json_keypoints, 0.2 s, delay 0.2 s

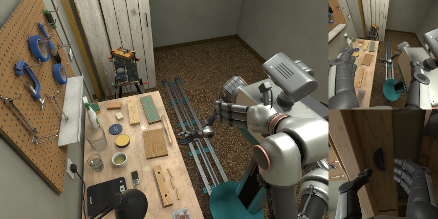R 282 -481 34, 97 -24 -4, -3 5 -100, 50, tips 0 -35 145, 23 33 146, 0 33 146, -23 32 146. L 350 58 879, -15 -89 -43, -99 15 3, 126, tips 0 76 145, 23 -74 147, 0 -74 147, -23 -74 147. Base. Camera 723 381 1318, -25 -66 -71, -92 40 -4
{"right": {"points": [165.2, -452.2, 38.2, 282.5, -482.7, 68.6, 280.8, -479.1, -1.0], "thumb": [0.0, -34.7, 144.9], "index": [23.0, 32.7, 146.4], "middle": [0.0, 32.7, 146.4], "ring": [-23.0, 32.4, 146.4]}, "left": {"points": [368.8, 164.6, 930.5, 278.3, 69.1, 881.3, 422.6, 46.6, 876.6], "thumb": [0.0, 75.8, 144.9], "index": [23.0, -74.1, 146.5], "middle": [0.0, -74.1, 146.5], "ring": [-23.0, -74.1, 146.5]}, "base": [0.0, 0.0, 0.000]}

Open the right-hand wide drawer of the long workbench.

{"right": {"points": [173.1, -458.5, 32.1, 293.0, -478.7, 61.3, 289.7, -478.3, -8.6], "thumb": [0.0, -35.1, 144.9], "index": [23.0, 32.6, 146.4], "middle": [0.0, 32.6, 146.4], "ring": [-23.0, 32.6, 146.4]}, "left": {"points": [368.7, 164.8, 930.4, 278.2, 69.2, 881.3, 422.5, 46.7, 876.6]}}
